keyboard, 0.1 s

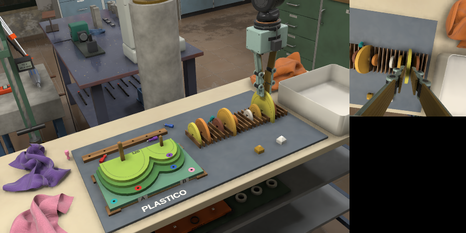R 285 622 1175, 0 100 -1, 89 0 45, 20. Camera 751, -5 52 85, 100 9 0

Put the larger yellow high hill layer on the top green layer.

> f1
